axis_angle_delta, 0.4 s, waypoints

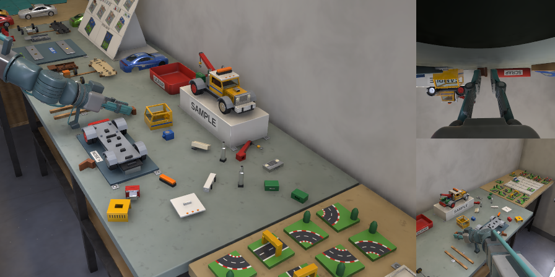R 678 -306 22, 86 8 -50, -9 100 0, 20. Base. Camera 386 -1425 620, 39 76 -53, 89 -45 1

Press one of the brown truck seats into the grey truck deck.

position: 0.0 0.0 -0.3; rotation: 0.12 0.12 -0.99 0.2; gripper: 0.0
base: 0.0 0.0 0.0
